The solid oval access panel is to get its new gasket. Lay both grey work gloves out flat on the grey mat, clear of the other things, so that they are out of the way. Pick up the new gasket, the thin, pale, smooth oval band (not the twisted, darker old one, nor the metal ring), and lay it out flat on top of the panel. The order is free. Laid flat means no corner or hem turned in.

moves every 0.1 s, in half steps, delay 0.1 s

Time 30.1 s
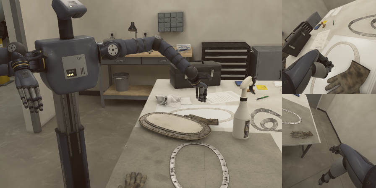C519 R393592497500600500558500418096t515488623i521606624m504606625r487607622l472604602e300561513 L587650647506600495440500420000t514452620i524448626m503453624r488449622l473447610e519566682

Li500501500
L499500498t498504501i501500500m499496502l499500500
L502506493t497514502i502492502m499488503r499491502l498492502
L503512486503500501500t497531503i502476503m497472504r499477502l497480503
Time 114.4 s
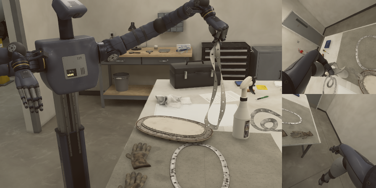C519 R394592497500600500558500418096t515488623i521606624m504606625r487607622l472604602e300561513 L586555578508599505444500583000t507441615i522475612m506452563r490457556l478458551e524537653

hold
hold
hold
hold
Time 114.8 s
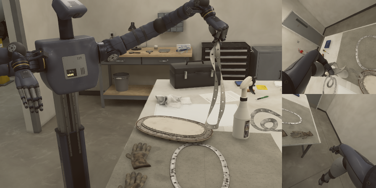C519 R394592497500600500558500418096t515488623i521606624m504606625r487607622l472604602e300561513 L586555578508599505444500583000t507441615i522476612m506452563r490457556l478458551e524537653

hold
hold
hold
hold
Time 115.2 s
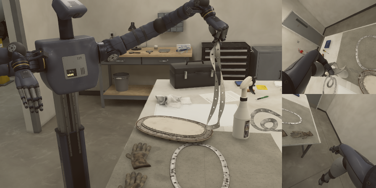C519 R394592497500600500558500418096t515488623i521606624m504606625r487607622l472604602e300561513 L586555578508599505444500583000t507441615i522476612m506452563r490457556l478458551e524537653

hold
hold
hold
hold
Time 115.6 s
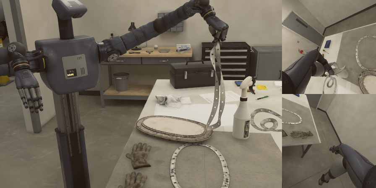C519 R394592497500600500558500418096t515488623i521606624m504606625r487607622l472604602e300561513 L586555578508599505444500583000t507441615i522476612m506452563r490457556l478458551e524537653

hold
hold
hold
L500498500500494500500
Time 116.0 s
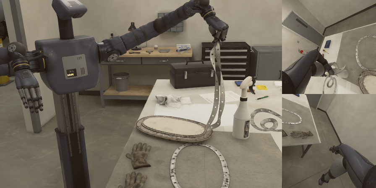C519 R394592497500600500558500418096t515488623i521606624m504606625r487607622l472604602e300561513 L586555578508599505444500583000t507441615i522476612m506452563r490457556l478458551e524537653

L498498501500486500500
L498500501500482500500i502509492
L498500501500480500500
L498500501500478500500
